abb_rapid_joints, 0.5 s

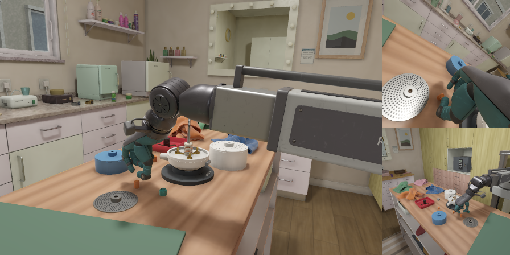R joints 2 95 82 -15 -60 25, 716 -55 29, 0 -1 -100, 91 -41 0, 6, tips 17 30 103, 18 65 104, 7 35 85, -8 31 77, -18 32 69. Torso joints 554. Base. Camera 368 434 284, 39 -90 -22, -92 -40 3
MoveAbsJ [2.3,94.6,81.6,-15.2,-60.4,25.0], vmax, fine, tool0;
g_MoveTo 5.6;
Set_thumb [17.1,29.6,103.0];
Set_index [18.1,65.0,103.5];
Set_middle [6.5,35.4,85.0];
Set_ring [-8.2,30.9,76.5];
Set_little [-18.3,32.0,69.0];
Set_torso [554.4];
Set_base [0.0,0.0,0.0];

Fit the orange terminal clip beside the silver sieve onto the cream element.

MoveAbsJ [2.4,93.5,80.0,-15.3,-59.4,25.3], vmax, fine, tool0;
g_MoveTo 11.0;
Set_thumb [16.8,26.5,104.1];
Set_index [17.3,68.9,104.9];
Set_middle [6.4,36.3,87.2];
Set_ring [-8.3,31.9,77.7];
Set_little [-18.3,32.6,71.0];
Set_base [0.0,0.1,0.0];
